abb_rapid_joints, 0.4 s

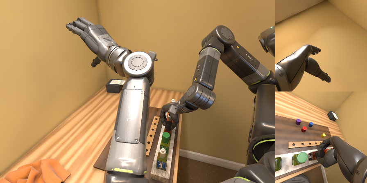R joints 139 -5 -106 110 92 -83 129, 387 83 137, 0 1 -100, 95 -32 0, 21, tips 10 27 123, 24 61 124, 7 66 125, -10 43 56, -22 42 51. L joints 103 58 -55 113 20 -56 60, 604 275 487, 94 0 -34, -34 0 -94, 96, tips 15 12 123, 21 -106 124, 4 -106 125, -13 -107 122, -28 -104 102. Torso joints 173. Camera 199 528 574, 55 -68 -49, -78 -62 -2
T_ROB_R: MoveAbsJ [139.3,-5.4,-105.8,109.7,92.4,-83.3,129.3], vmax, fine, tool0;
T_ROB_R: g_MoveTo 21.2;
T_ROB_R: Set_thumb [10.3,27.5,123.2];
T_ROB_R: Set_index [24.5,61.4,124.5];
T_ROB_R: Set_middle [6.7,65.9,125.2];
T_ROB_R: Set_ring [-9.8,43.3,55.6];
T_ROB_R: Set_little [-22.1,41.9,50.7];
T_ROB_L: MoveAbsJ [103.3,58.5,-54.6,113.0,19.6,-56.5,60.3], vmax, fine, tool0;
T_ROB_L: g_MoveTo 96.0;
T_ROB_L: Set_thumb [15.1,12.0,123.1];
T_ROB_L: Set_index [21.1,-105.7,124.2];
T_ROB_L: Set_middle [4.0,-106.2,125.3];
T_ROB_L: Set_ring [-12.5,-106.9,121.6];
T_ROB_L: Set_little [-28.1,-104.4,102.2];
Set_torso [172.8];

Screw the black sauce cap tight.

T_ROB_R: MoveAbsJ [137.8,-5.0,-104.6,109.5,91.6,-85.1,129.4], vmax, fine, tool0;
T_ROB_R: g_MoveTo 27.0;
T_ROB_R: Set_thumb [9.5,24.2,123.2];
T_ROB_R: Set_index [24.6,64.3,124.5];
T_ROB_R: Set_middle [7.2,69.2,125.4];
T_ROB_R: Set_ring [-9.9,42.8,55.8];
T_ROB_R: Set_little [-21.7,41.8,51.0];
